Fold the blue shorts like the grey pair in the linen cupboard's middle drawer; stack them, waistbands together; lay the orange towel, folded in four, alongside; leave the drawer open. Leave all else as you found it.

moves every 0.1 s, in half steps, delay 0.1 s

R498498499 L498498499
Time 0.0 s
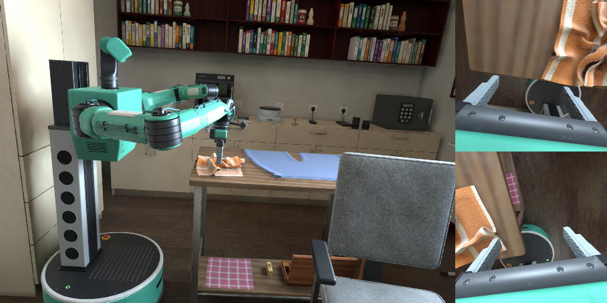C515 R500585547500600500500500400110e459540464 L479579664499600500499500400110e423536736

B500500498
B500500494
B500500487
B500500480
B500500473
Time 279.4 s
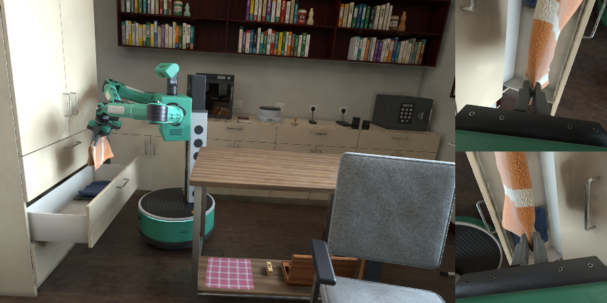C515 R320609701466594500406466500009e299536783 L320609656466594500594534501008e420550613

hold
hold
hold
hold
hold
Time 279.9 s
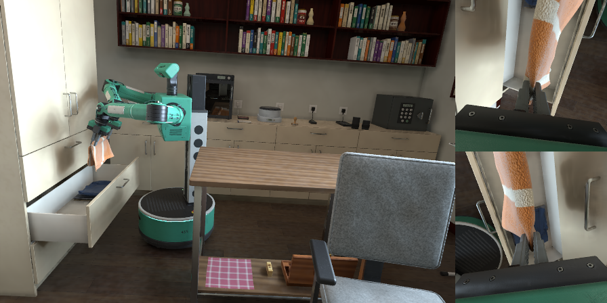C515 R320609701466594500406466500009e299536782 L320609656466594500594534501008e420550613

hold
hold
hold
hold
hold
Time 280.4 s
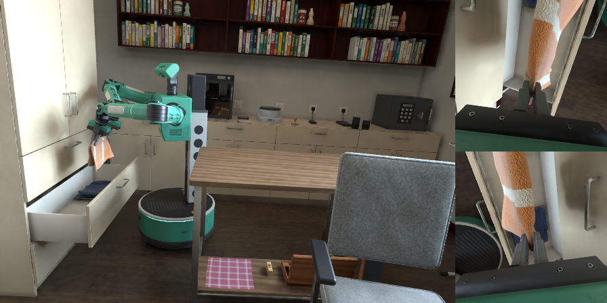C515 R320609701466594500406466500009e299536782 L320609656466594500594534501008e420550613

hold
hold
hold
hold
hold
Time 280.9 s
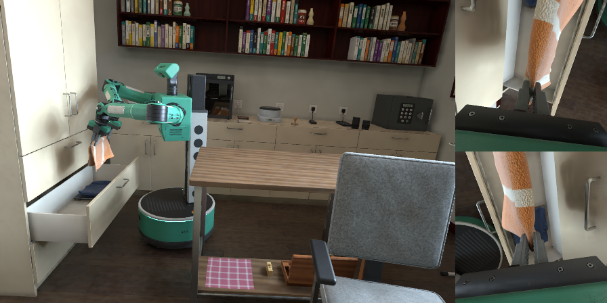C515 R320609701466594500406466500009e299536782 L320609656466594500594534501008e420550613

R492512502501502503500 L492512502501500503500
R480530501498502506500 L480530501498502506500
R471548500499500509500 L468546500499502509500
R463558501501500510500 L461556500499500512500
R461560500499502512500 L461560500499500512500
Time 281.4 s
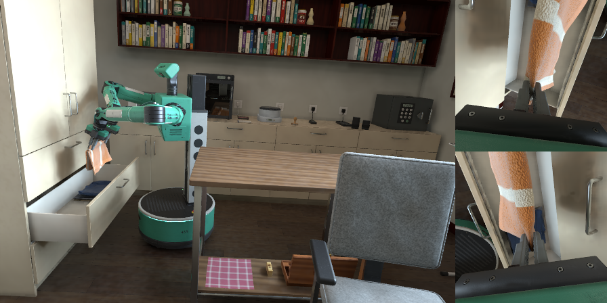C515 R315617700461592500408461500009e298539782 L315617656462592500592538500008e418552613

R461562500499502512500e499528487 L461562500499502512500
R464562500499500512500e502524487 L461562500499502512500
R464562500499500512500 L463562501498502513500
R463562501498502513500 L464560500500500514500e469522503
R464562503498502513500 L463560501501500513500
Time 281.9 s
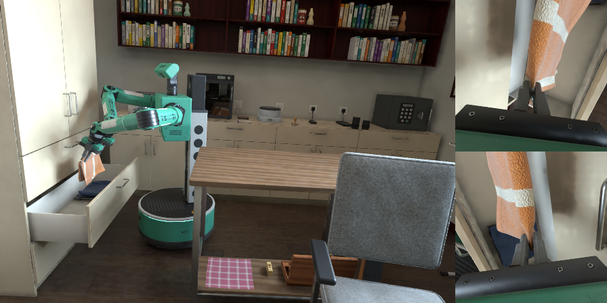C515 R304634700452588501412452500009e298547779 L304635656452588500588548500008e409558613

R464562503499500512500 L463562501499500512500
R466564501499500512500 L463564501499500512500
R466564501501500510500 L466562501499500512500
R466564501501500510500 L466562501498500511500
R464564503499500509500e498564496 L466562501499500509500
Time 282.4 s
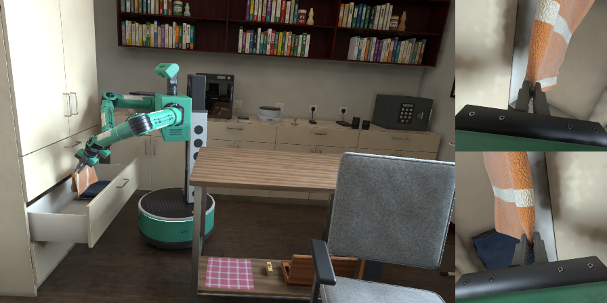C515 R294652700444583501417444500009e298558775 L294652656444583500583556500008e399566615

R466564504499500509500 L466564501501500510500
R466564504499500509500e497586508 L467564502501500510500
R467564502499500509500e502584508 L468564500499500509500e462548518
R466566504499500509500e507576504 L467562502499500509500
R468562500499500509500e511576505 L467560502499500509500
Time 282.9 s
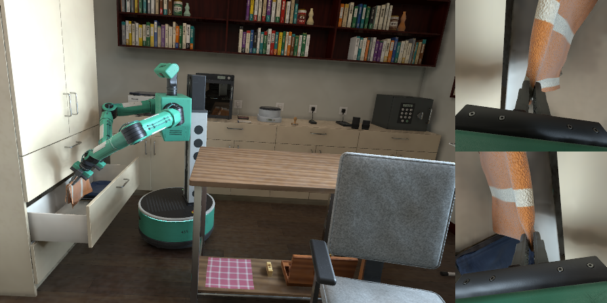C515 R285671700438579501421438501009e297577777 L285671656438579500579562499008e390578618

R472560503501500510500e514568500 L473560501499500509500
R474552502e514560505 L476552500500500507500
R483538500498500506500e513556506 L481538499500500507500
R486528503499500504500e511542505 L487528501
R493514503 L493512500
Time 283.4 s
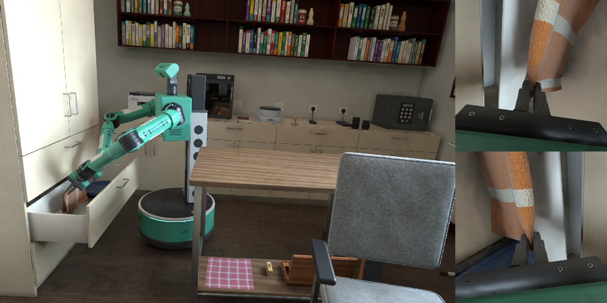C515 R278685700434575501425434501009e300593778 L278685656434575501575566499008e384590623

L497500501
hold
hold
hold
R501498503501500503500
